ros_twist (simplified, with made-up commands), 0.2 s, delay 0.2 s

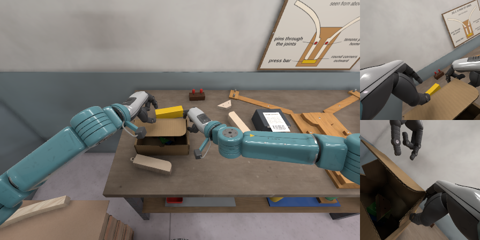R 547 -28 914, 47 31 -83, 75 36 56, 20, tips 16 23 124, 15 71 125, 7 43 74. L 512 89 1006, 36 -36 -86, -91 9 -41, 20, tips 15 -22 124, 15 -72 126, 6 -43 74. Base. Head 0 48. Camera 140 0 1383, 67 0 -74, 0 -100 0

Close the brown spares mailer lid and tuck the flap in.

right_twist: {linear: {x: 0.000, y: 0.000, z: 0.000}, angular: {x: 0.00, y: 0.00, z: 0.00}}
right_gripper: {position: 0.019}
right_thumb: {thumb_x: 0.000, thumb_y: 0.000, thumb_z: 0.000}
right_index: {index_x: 0.000, index_y: 0.000, index_z: 0.000}
right_middle: {middle_x: 0.000, middle_y: 0.000, middle_z: 0.000}
left_twist: {linear: {x: -0.012, y: -0.106, z: -0.016}, angular: {x: -0.05, y: 0.10, z: 0.11}}
left_gripper: {position: 0.020}
left_thumb: {thumb_x: 0.000, thumb_y: 0.000, thumb_z: 0.000}
left_index: {index_x: 0.000, index_y: 0.000, index_z: 0.000}
left_middle: {middle_x: 0.000, middle_y: 0.000, middle_z: 0.000}
cmd_vel: {linear: {x: 0.000, y: 0.000}, angular: {z: 0.00}}
head: {pan: 0.00, tilt: 0.00}
